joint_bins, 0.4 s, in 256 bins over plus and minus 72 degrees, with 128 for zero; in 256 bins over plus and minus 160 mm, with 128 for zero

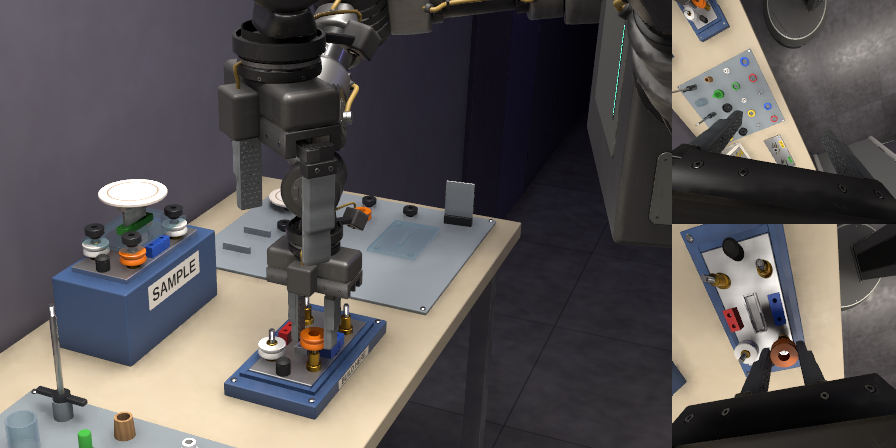R joints 84 1 -112 91 -68 -6 106, 456 -20 73, 0 0 -100, -96 27 0, 34. L joints 147 47 -133 123 -73 31 -166, 419 360 400, 0 0 -100, -61 79 0, 110. Torso joints 899. Camera 267 1093 728, 13 -90 -41, -99 -15 1

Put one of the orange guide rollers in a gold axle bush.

126 128 127 126 129 127 127 59 128 128 128 128 128 128 128 255 128
